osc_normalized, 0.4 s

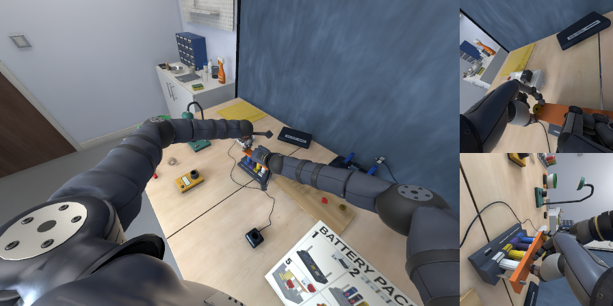R 647 145 114, 67 -7 -74, 12 99 1, 1, tips 15 35 124, 16 59 126, 6 44 74, -10 40 66, -21 39 59. L 688 244 117, 0 0 -100, -96 -29 0, 3, tips -1 -33 125, 30 -59 125, 7 -45 70, -10 -42 62, -22 -40 56. Base. Head 29 46. Camera 119 38 687, 61 33 -71, 48 -88 0

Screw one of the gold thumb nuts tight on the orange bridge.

[0.000, 0.000, 0.000, 0.000, 0.000, 0.000, 0.94, 0.000, 0.000, 0.000, 0.000, 0.000, 0.000, 0.000, 0.000, 0.000, 0.000, 0.000, 0.000, 0.000, 0.000, 0.000, 0.000, 0.000, 0.000, 0.000, 0.000, 0.000, 0.66, 0.103, 0.055, -0.002, -0.099, -0.050, -0.001, 0.000, 0.000, 0.000, 0.000, 0.000, 0.000, 0.000, 0.000, 0.000, 0.000, 0.000, 0.000, 0.000, 0.000]
